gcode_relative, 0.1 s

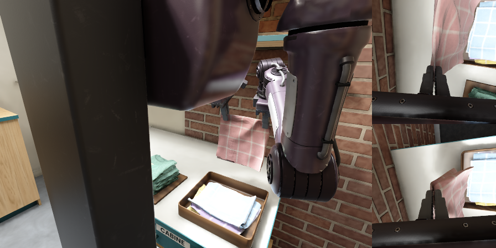R 490 -74 310, 34 1 -94, -94 0 -34, 3. L 489 83 311, 34 -10 -94, -94 0 -34, 3. Base. Camera -224 -207 530, 78 54 -32, 57 -82 1

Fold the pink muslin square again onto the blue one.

T1 G91 G1 X-0.8 Y-1.0 Z-0.5 A-0.2 B0.1 C0.0 S3.5
T2 G91 G1 X-0.5 Y-0.2 Z0.8 A0.0 B0.0 C0.0 S3.6
